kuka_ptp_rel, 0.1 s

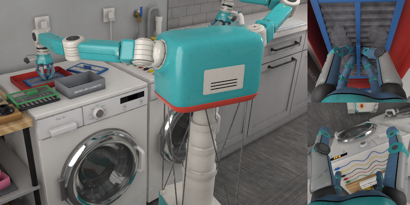R joints 98 92 -66 129 124 -85 19, 323 -265 212, 1 20 -98, 73 67 15, 126, tips 0 -72 124, 72 0 123, 0 72 123, -72 0 123. L joints 67 65 -54 37 -96 90 46, 534 612 28, 0 0 -100, 48 88 1, 14, tips 0 14 123, 15 0 123, 0 -14 123, -14 0 123. Torso joints 383. Base. Camera -1179 785 674, 82 -37 -43, -41 -91 1

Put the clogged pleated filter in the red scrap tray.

L: PTP_REL {A1 0.54, A2 0.37, A3 -0.01, A4 0.36, A5 -0.01, A6 0.66, A7 0.20}
L: GRIP(38.7)
L: SET_thumb({thumb_x 0.0, thumb_y 5.6, thumb_z 0.0})
L: SET_index({index_x 5.8, index_y 0.0, index_z 0.0})
L: SET_middle({middle_x 0.0, middle_y -6.6, middle_z -0.7})
L: SET_ring({ring_x -6.4, ring_y 0.0, ring_z -0.5})
